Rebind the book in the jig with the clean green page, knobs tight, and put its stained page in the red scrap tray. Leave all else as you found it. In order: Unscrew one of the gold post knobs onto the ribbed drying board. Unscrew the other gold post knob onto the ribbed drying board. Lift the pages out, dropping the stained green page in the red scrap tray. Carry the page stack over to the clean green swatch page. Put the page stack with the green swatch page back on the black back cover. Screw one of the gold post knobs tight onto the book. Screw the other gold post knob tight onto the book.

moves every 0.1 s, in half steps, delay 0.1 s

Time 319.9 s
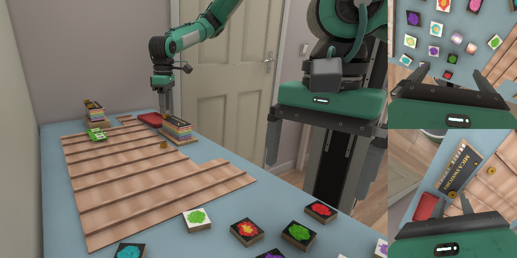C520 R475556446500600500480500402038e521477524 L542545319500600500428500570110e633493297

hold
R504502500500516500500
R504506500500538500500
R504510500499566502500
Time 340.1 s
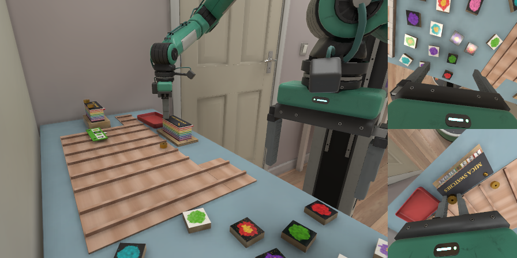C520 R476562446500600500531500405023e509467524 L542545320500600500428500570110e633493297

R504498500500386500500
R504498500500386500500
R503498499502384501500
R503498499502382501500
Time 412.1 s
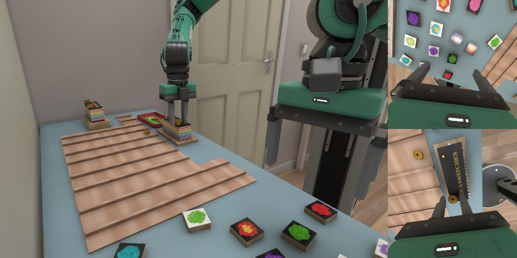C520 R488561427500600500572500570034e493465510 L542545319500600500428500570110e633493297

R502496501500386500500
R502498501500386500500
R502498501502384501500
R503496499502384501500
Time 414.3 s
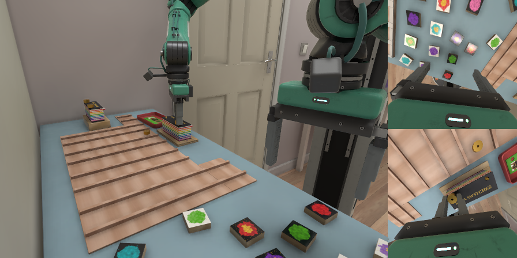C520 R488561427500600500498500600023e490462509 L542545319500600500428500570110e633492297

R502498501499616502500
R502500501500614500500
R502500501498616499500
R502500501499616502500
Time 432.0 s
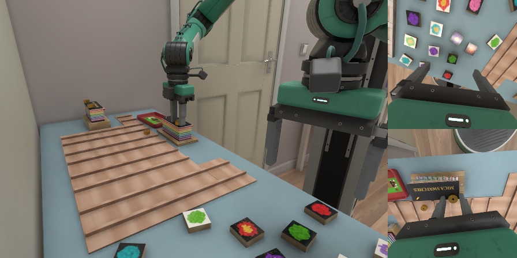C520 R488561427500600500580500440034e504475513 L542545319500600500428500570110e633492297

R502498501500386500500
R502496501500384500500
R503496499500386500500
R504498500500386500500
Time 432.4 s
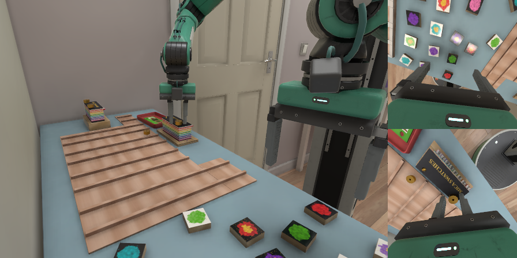C520 R488561427500600500598500522034e496467512 L542545319500600500428500570110e633492297

R504498500502384501500
R503498499502384501500
R502498501500386500500
R502498501500384500500
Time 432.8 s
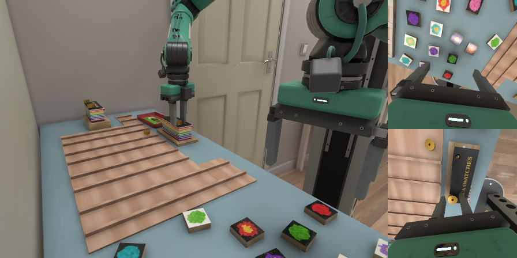C520 R488561428500600500546500589034e491462510 L542545319500600500428500570110e633492297

R504496500502384501500
R503496499502386501500
R502498501500386500500
R504498502500386500500
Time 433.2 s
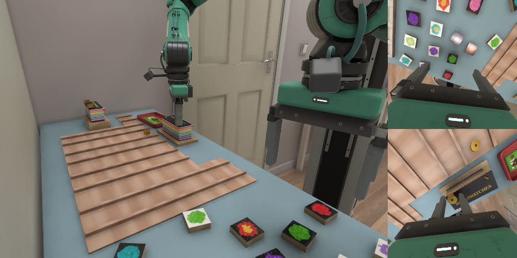C520 R488561428500600500461500592034e487459508 L542545319500600500428500570110e633492297

R504498500502394501500
R503498499502434501500
hold
hold
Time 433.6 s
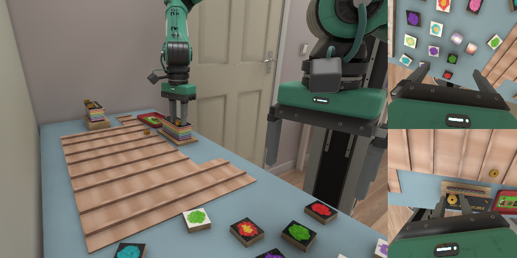C520 R488561427500600500421500561034e486457507 L542545319500600500428500570110e633492297

hold
R502498501500548500486
R502498501498596499500
R502498501498616499500
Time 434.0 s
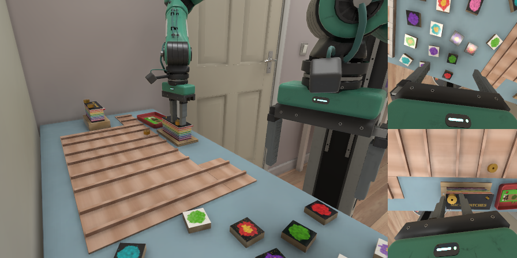C520 R488561427500600500446500584023e487458507 L542545319500600500428500570110e633492297

R502498501500616500500e518520509
R502500501500614500500
R502500501499616502500
R502498501499616502500
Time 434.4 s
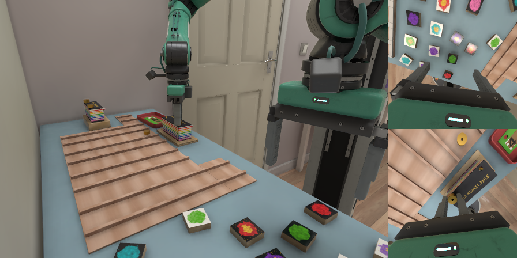C520 R488561427500600500530500595023e490462509 L542545319500600500428500570110e633492297

R502498501497618501500
R502500501497616501500
R502500501500614500500
R502500501500616500500
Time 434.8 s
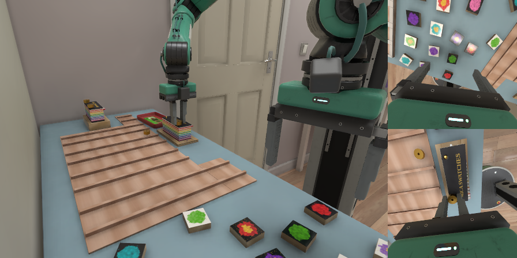C520 R488561427500600500593500538023e495466511 L542545319500600500428500570110e633492297

R502500501499616502500
R502500501499616502500
R502500501499616502500e540540508
R500500500499614502500
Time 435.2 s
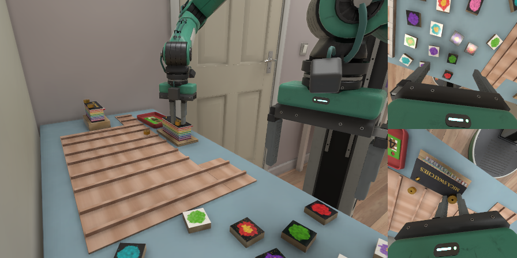C520 R488561427500600500588500453023e502473513 L542545319500600500428500570110e633493297

R499500502499614502500
R499500502499616502500
R499500502499616502500
R499500502500616500500
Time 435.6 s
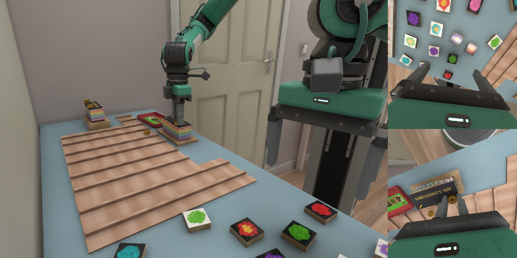C520 R488561427500600500521500402023e513483514 L542545319500600500428500570110e633493297

R501500503500614500500
R500500504499614502500
R500502504501616503500
R500502504502616501500
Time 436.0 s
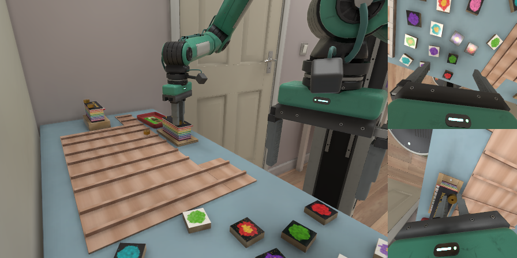C520 R488561427501600500439500421023e530495510 L542545319500600500428500570110e633493297

R500502504500608500500
R498502504499568502500
hold
R500502504502504501500
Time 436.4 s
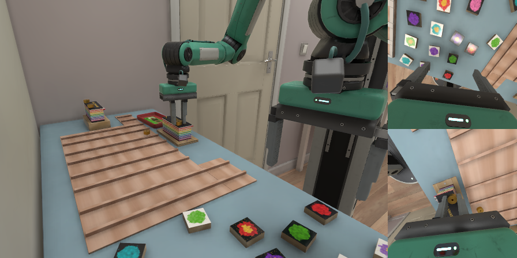C520 R488561427501600499408500462023e541503504 L542545319500600500428500570110e633493297

hold
hold
R501498503500500500500
hold
hold
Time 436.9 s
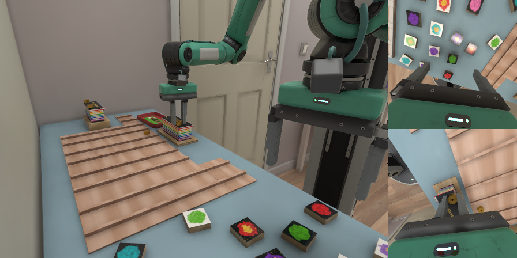C520 R488561427501600499407500463023e541503503 L542545319500600500428500570110e633493297

hold
R502498501500500500500
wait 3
R502498501500500500500
hold
hold
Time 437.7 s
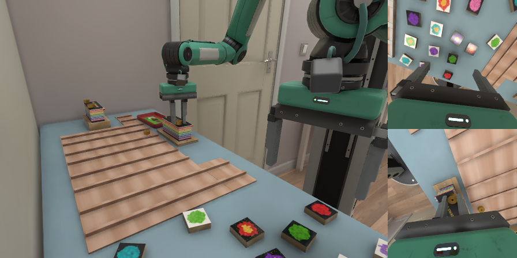C520 R488561427501600499407500464023e542504503 L542545319500600500428500570110e633493297

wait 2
R501500503503446503511
R499502502503398503500
R498500504502382501500
R500498500501384498500
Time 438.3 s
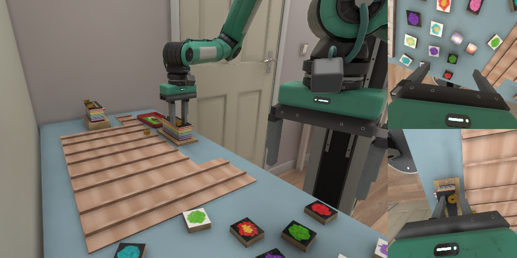C520 R488561427500600500434500425034e530495510 L542545319500600500428500570110e633493297

R501496498501382498500
R503496497500384500500
R503498499500386500500
R504498500501386498500
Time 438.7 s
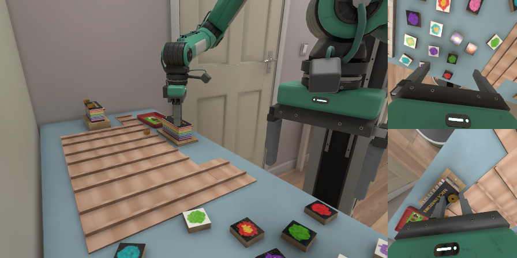C520 R488561427499600500515500401034e514483514 L542545319500600500428500570110e633493297

R502496501501384498500
R502496501500386500500
R503498499500386500500
R504498500501386498500
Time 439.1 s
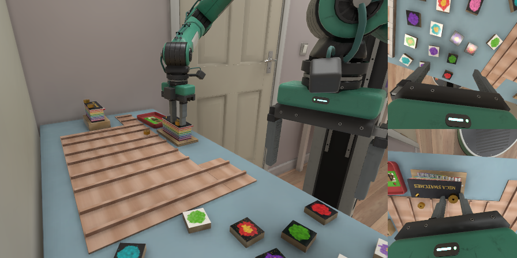C520 R488561428500600500586500449034e502473513 L542545319500600500428500570110e633493297

R504496500501386498500
R503496499500384500500
R502498501500384500500
R502498501502384501500
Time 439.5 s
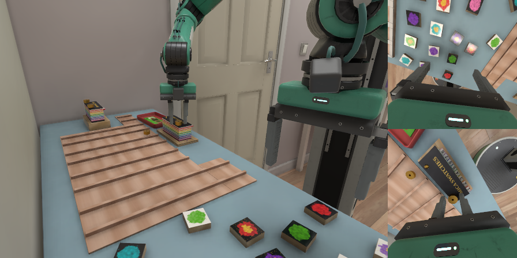C520 R488561427500600500594500533034e494466511 L542545319500600500428500570110e633493297

R503498499500384500500
R503496499500386500500
R502496501500386500500
R504498500500386500500
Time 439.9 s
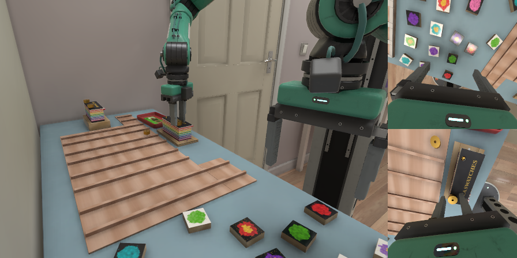C520 R488561427500600500536500593034e490461509 L542545319500600500428500570110e633493297

R504498500500386500500
R503498499502384501500
R502498501502384501500
R502498501500390500500
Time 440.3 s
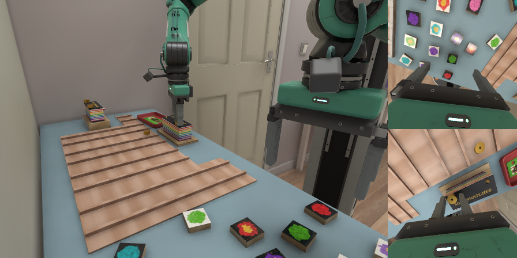C520 R488561427500600500452500588034e487458507 L542545319500600500428500570110e633493297

R504498502500432500500
hold
hold
R503496499
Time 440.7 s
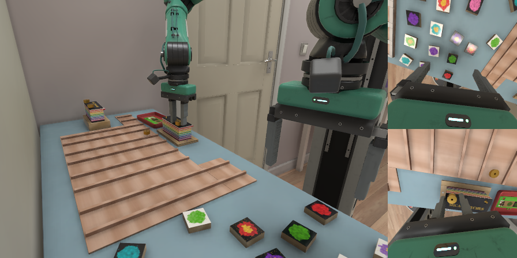C520 R488561428500600500421500561034e486457507 L542545319500600500428500570110e633493297

R503496499500508500484
R503498499500548500500
R502498501497592501500
R502500501497612501500
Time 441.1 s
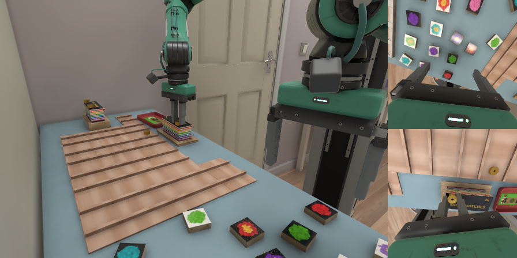C520 R488561427500600500438500578022e487458508 L542545319500600500428500570110e633493297

R502500501500616500500
R502500501500616500500
R501500503500612500500
R501500503500584500500
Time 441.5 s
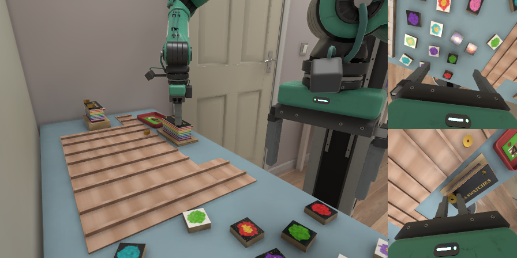C520 R488561427500600500519500598022e490461509 L542545319500600500428500570110e633493297

R501500503500556500500
R501500503500540500500
R501500503500538500500
R501500503500540500500e511512505
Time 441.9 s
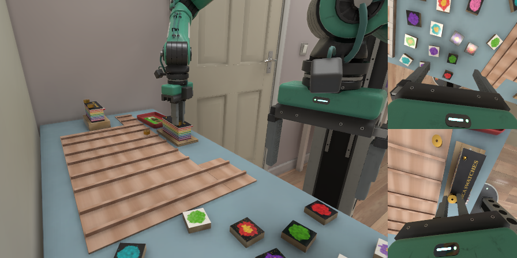C520 R488561427500600500558500581022e491463510 L542545319500600500428500570110e633493297

R501500503499538502500
R501500503499538502500
R501500503500538500500
R501500503500540500500
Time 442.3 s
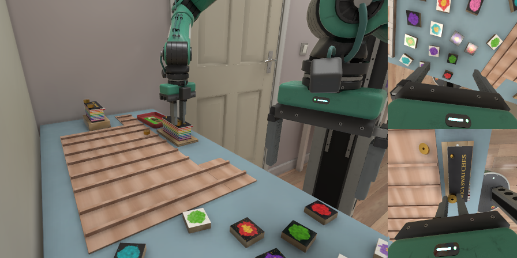C520 R488561427500600500579500561022e493465511 L542545319500600500428500570110e633493297

R501500503499540502500
R501500503499538502500
R501500503500544500500
R501500503500570500500
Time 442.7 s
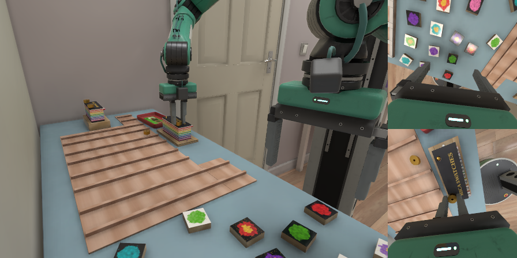C520 R488561427500600500593500536022e495467511 L542545319500600500428500570110e633493297

R501500503500594500500
R501500503500580500500
R501500503499556502500
R501500503500542500500
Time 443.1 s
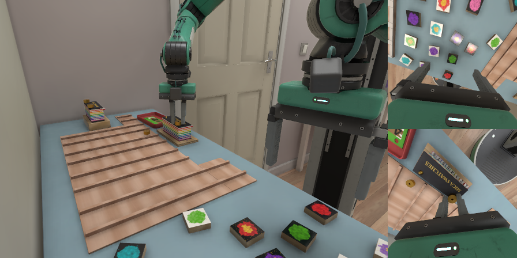C520 R488561427500600500598500480022e499470513 L542545319500600500428500570110e633493297

R501500503500540500500
R501500503502540501500
R501500503502538501500
R501500503500538500500
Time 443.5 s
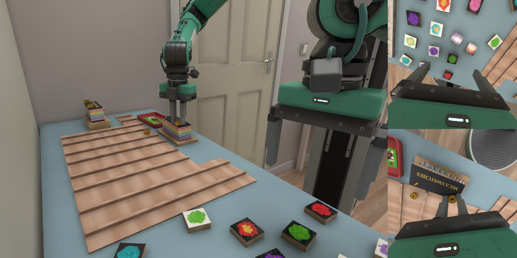C520 R488561427500600500587500452022e502473513 L542545319500600500428500570110e633493297

R501500503500540500500
R501500503500538500500
R501500503500538500500
R501500503500540500500
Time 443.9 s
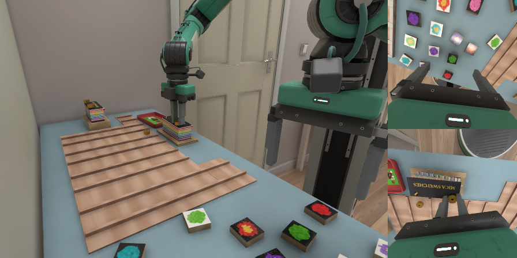C520 R488561427500600500570500429022e505476514 L542545319500600500428500570110e633493297

R501500503499538502500
R501500503500538500500
R501500503500540500500
R501500503502540501500
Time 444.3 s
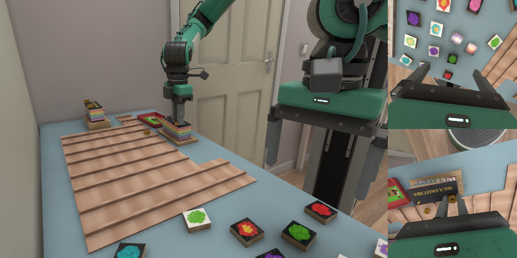C520 R488561427500600500547499412022e509479514 L542545319500600500428500570110e633493297

R501500503502538501500
R501500503500538500500
R501500503500544500500
R501500503500572500500
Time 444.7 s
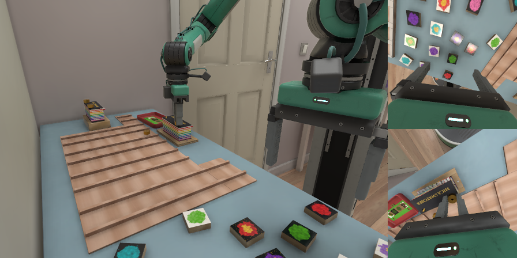C520 R488561427500600500519500402022e513483514 L542545319500600500428500570110e633493297

R501500503500596500500
R503502503500580500500
R503502503502554501500
R502498501500480500500
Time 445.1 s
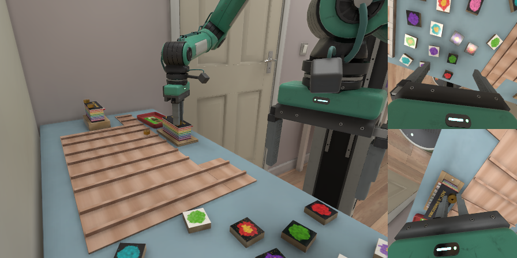C520 R488561427500600500463500407022e523491512 L542545319500600500428500570110e633493297

hold
hold
hold
hold
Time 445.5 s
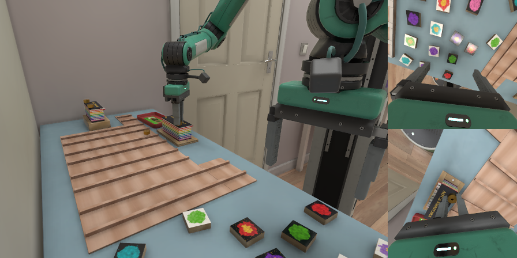C520 R488561427501600500475500403022e521488513 L542545319500600500428500570110e633493297

R500498500501518503504
R499498502501538503500
R501498503502544501500
R501498503502540501500
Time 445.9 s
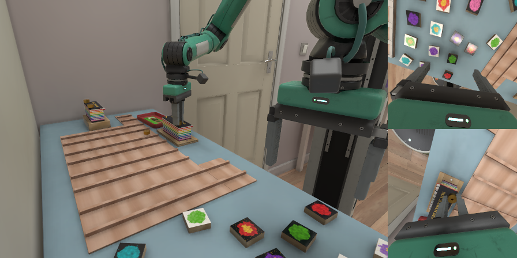C520 R488561427500600500456500410022e525492511 L542545319500600500428500570110e633493297

R502498501500526500500
hold
hold
R502498501501504503516
